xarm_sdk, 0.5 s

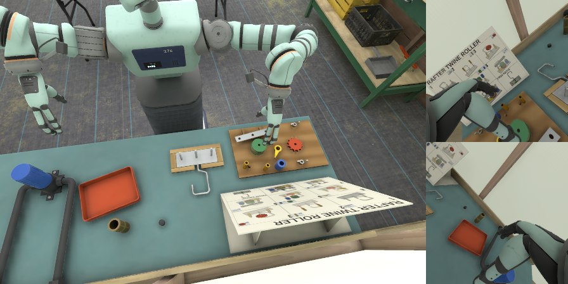R 449 -255 1096, 0 0 -100, 100 0 0, 81, tips 13 -10 103, 18 89 104, 3 90 105. L 516 303 1002, -7 -15 -99, -100 -2 8, 81, tips 13 10 103, 20 -89 104, 6 -90 105. Base. Camera 821 86 1545, -46 9 -88, 16 99 2
right.set_servo_cartesian([449.1, -254.6, 1096.4, -179.9, 0.1, 90.0])
right.set_gripper_position(850)
right.move_thumb(12.6, -10.3, 103.3)
right.move_index(17.8, 89.0, 104.3)
right.move_middle(3.4, 89.6, 105.3)
left.set_servo_cartesian([515.6, 303.1, 1001.9, 175.6, -8.6, -88.1])
left.set_gripper_position(850)
left.move_thumb(12.7, 10.4, 103.3)
left.move_index(19.8, -89.0, 104.3)
left.move_middle(5.6, -89.5, 105.2)
base.move(0.0, 0.0, 0.0)

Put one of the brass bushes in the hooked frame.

right.set_servo_cartesian([448.9, -254.7, 1096.0, -179.9, 0.1, 90.0])
left.set_servo_cartesian([539.2, 265.8, 977.7, 177.9, -4.3, -89.7])
left.move_middle(5.7, -89.5, 105.3)
base.move(0.2, 0.0, 0.0)
